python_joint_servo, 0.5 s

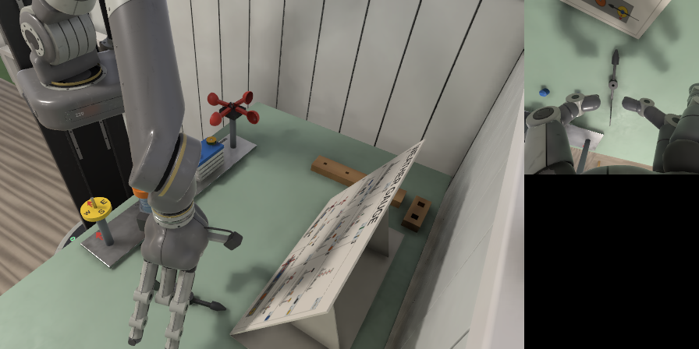R joints -19 39 -26 103 11 51 18, 602 -15 80, -1 0 -100, 62 -79 -1, 33, tips 0 -30 158, 30 125 157, 0 27 160, -30 125 157. Torso joints 758. Base. Camera 954 -140 665, -57 47 -68, 61 79 4
arm.servo_j([-0.330, 0.687, -0.459, 1.806, 0.186, 0.884, 0.321])
arm.gripper.move(0.033)
arm.move_thumb(0.000, -0.030, 0.158)
arm.move_index(0.030, 0.125, 0.157)
arm.move_middle(0.000, 0.027, 0.160)
arm.move_ring(-0.030, 0.125, 0.157)
torso.move(0.758)
base.move(0.000, 0.000, 0.000)

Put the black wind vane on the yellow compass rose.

arm.servo_j([-0.304, 0.749, -0.434, 1.803, 0.251, 0.809, 0.336])
arm.move_index(0.030, 0.124, 0.157)
arm.move_middle(0.000, 0.027, 0.159)
